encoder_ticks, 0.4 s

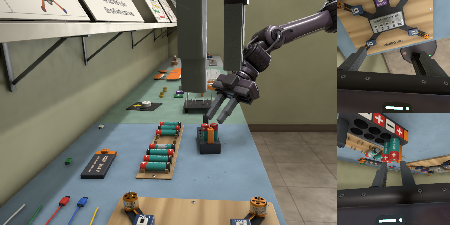R joints 61 52 -83 105 -31 -3 57, 518 -41 94, 33 68 -66, -93 35 -10, 26. L joints 0 127 5 119 -73 34 126, 378 388 289, 0 0 -100, 0 -100 0, 110. Torso joints 784. Base. Camera 286 672 333, 45 -85 -29, -89 -45 -4
2744,2642,1101,3245,1692,2010,2700,26,2043,3495,2105,3399,1213,2435,3478,110,784,0,0,2048

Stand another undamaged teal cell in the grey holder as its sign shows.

2874,2509,1011,3234,1658,1846,2379,26,2042,3494,2105,3399,1214,2434,3479,110,785,0,0,2048
